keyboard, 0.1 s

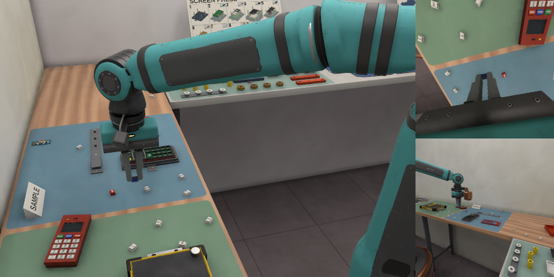R -159 481 692, 0 100 -1, -97 0 -25, 12. Camera 1372, 0 49 87, 100 0 0

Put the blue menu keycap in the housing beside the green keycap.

> w8 e4 x3
